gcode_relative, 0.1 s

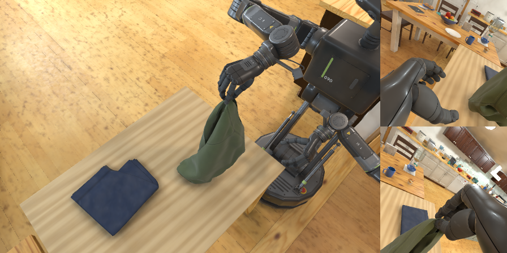R 573 -171 1310, 40 -12 -91, 87 -26 42, 0, tips 16 37 124, 22 51 126, 4 47 126, -12 47 122, -27 49 110. L 406 23 1003, 55 -67 -50, -77 -64 0, 69, tips 15 -5 125, 21 -89 125, 4 -89 125, -12 -90 122, -27 -88 109. Base. Camera 1005 124 1965, -36 -39 -85, -72 69 -1

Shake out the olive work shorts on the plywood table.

T2 G91 G1 X0.0 Y0.0 Z0.0 A0.0 B0.0 C0.0 S69.5
